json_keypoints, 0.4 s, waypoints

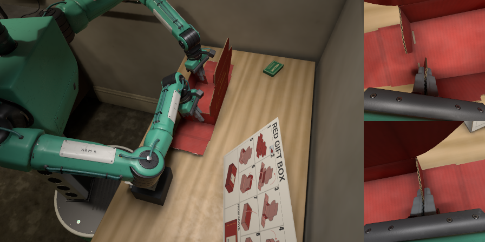R 607 81 33, 49 -17 -86, -32 -95 0, 2. L 616 305 56, 24 -8 -97, -61 -79 -9, 2. Base. Camera 618 -582 905, -9 59 -80, 100 3 -8
{"right": {"points": [549.0, 101.1, 136.0, 610.9, 91.7, 33.0, 603.9, 70.6, 33.1]}, "left": {"points": [587.1, 314.5, 172.4, 609.6, 296.2, 55.4, 623.0, 313.7, 57.3]}, "base": [0.0, 0.0, 0.000]}

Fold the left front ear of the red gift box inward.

{"right": {"points": [550.8, 101.0, 132.6, 611.1, 90.1, 29.0, 604.8, 71.1, 29.2]}, "left": {"points": [593.4, 326.1, 172.2, 609.4, 284.4, 55.7, 636.7, 346.5, 57.0]}, "base": [0.0, 0.1, 0.000]}
